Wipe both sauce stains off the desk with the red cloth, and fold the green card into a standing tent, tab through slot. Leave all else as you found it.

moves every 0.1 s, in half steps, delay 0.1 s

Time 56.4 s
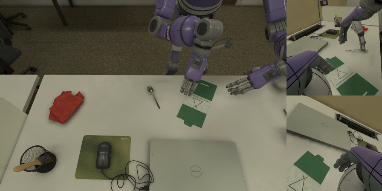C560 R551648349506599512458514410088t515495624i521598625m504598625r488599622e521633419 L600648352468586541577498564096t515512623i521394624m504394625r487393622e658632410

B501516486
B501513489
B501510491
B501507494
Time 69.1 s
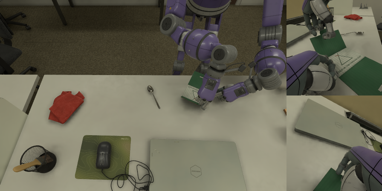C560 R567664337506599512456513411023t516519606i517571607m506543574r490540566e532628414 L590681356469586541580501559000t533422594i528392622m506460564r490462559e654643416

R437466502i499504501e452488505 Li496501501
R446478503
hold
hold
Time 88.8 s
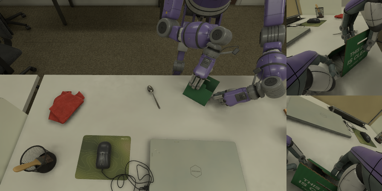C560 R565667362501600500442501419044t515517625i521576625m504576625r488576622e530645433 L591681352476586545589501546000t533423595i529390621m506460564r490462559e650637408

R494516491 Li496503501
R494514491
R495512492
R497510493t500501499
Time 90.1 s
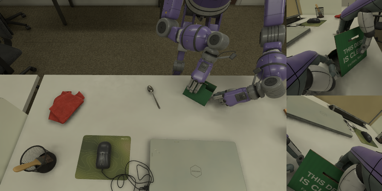C560 R563671359500600500442500419044t515517624i521576625m504576625r488576622e530645434 L591681352476586545589501547000t533423595i529390621m506460564r490462559e650637408

R498502496t500501501
R498502496
R498502496
R496502495t501501500
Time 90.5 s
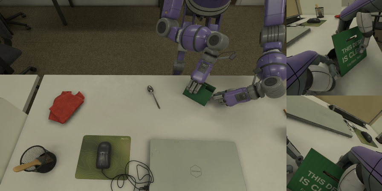C560 R563671359500600500442500419044t515517625i521576625m504576625r488576622e530645433 L591681352476586545589501547000t533423595i529390621m506460564r490462559e650637408

R496502495
R496502495
R498504496
R497504493
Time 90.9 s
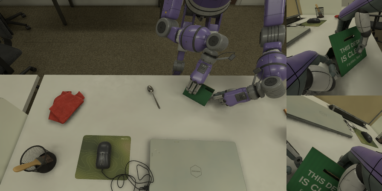C560 R562671358500600500442500419044t515517625i521576625m504576625r488576622e529645433 L591681352476586545589501547000t533423595i529390621m506460564r490462559e650637408

hold
R498502496 Li495504501
R498502496t500501499
hold
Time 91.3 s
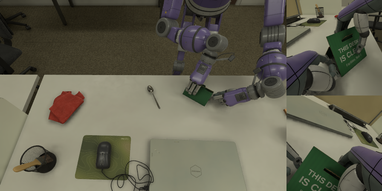C560 R562671357500600500442500419044t515517625i521576625m504576625r488576622e529645433 L591681352476586545589501547000t533423595i529390621m506460564r490462559e650637408

hold
hold
R500484500t500496500i500506500m500506500r500507500 L499502502
R500466500t499488500i500512500m500512500r500512500 L497494501
R501450498t500482500i500517500m500516500r500517500e498484477 L496488500i496504502
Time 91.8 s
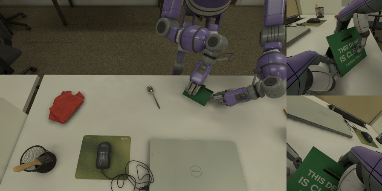C560 R562669357500600500442500419049t515515624i521579625m504579625r488580622e529644432 L591681352476586545589500547000t533423595i527391621m506460564r490462559e650637408

R501440498t500484500i500515500m500514500r500514500 L496486500
R501434503t500491500m500509500 L497488501i501500500
R500434507t500500501i501500500m500501500r500500499 L500492500i504497499
R500448512t500497500i500503500m500504500r500504499 L501496498
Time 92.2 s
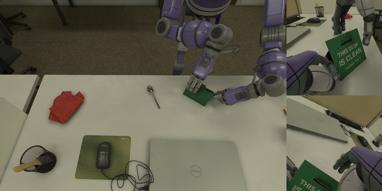C560 R562659357500600499442500419082t515498624i521595625m504595625r487595622e529641428 L590679352477586546588498547000t533423595i524394623m506460564r490462559e650637407

R511458509497498501500t500492500i500505501m500509500r500509500e546514506 L501498498i503497499
R506470513t500489499i500511499m500512500r500512500e631550548 L503500499
R495482523502502501500r500508500e626546552 L504500498
R487486535506504502500e575524534 L507500497
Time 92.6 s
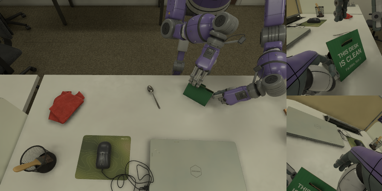C560 R563649360501600498442499418096t515490624i521603625m504605626r487605622e547646433 L591678352478586546588498547000t533423595i528390621m506460564r490462559e650636407

R492472542e561512527 L509498494
R496464550e584510535 L519494489
R500464552e588504537 L535484479
R500474540e565498528 L547472475
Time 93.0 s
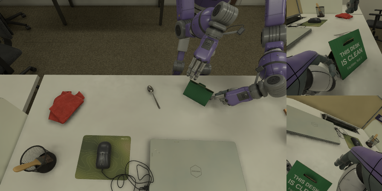C560 R561643369501600500441500419096t515488623i521605624m504606626r487607622e561648439 L594677350477586546588498547000t533423595i529390621m506460564r490462559e652635406

R499488521e534498514 L551448480
L548428495
L544410509
L536412521
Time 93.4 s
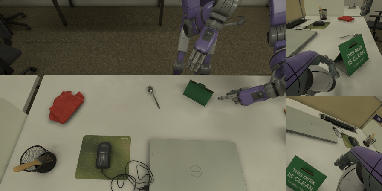C560 R561641373500600500441500419096t515488623i521605624m504606626r487607622e566648441 L604665347477586546588498547000t533423595i529390621m506460564r490462559e659631404

L526430522
L516454515
L507478507
hold
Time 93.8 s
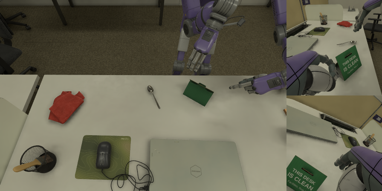C560 R561640373500600500441500419096t515488623i521605624m504606626r487607622e566648441 L609652351478586545588498547000t533423595i529390621m506460564r490462559e664631405

hold
hold
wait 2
R502498501
hold
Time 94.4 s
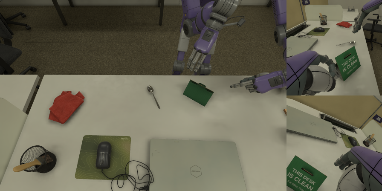C560 R561640373500600500441500419096t515488623i521605624m504606626r487607622e566648441 L609652351477586546588498547000t533423595i529390621m506460564r490462559e663631405

hold
hold
hold
hold
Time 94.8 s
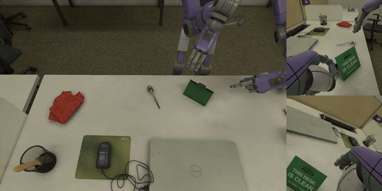C560 R561640373500600500441500419096t515488623i521605624m504606626r487607622e566648441 L609652351477586546588498547000t533423595i529390621m506460564r490462559e663631405

hold
hold
hold
hold
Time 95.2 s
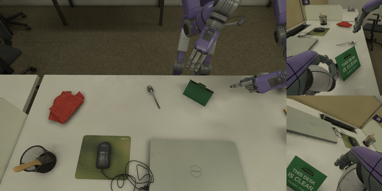C560 R561640373500600500441500419096t515488623i521605624m504606626r487607622e566648441 L609652351477586546588498547000t533423595i529390621m506460564r490462559e663631405

done
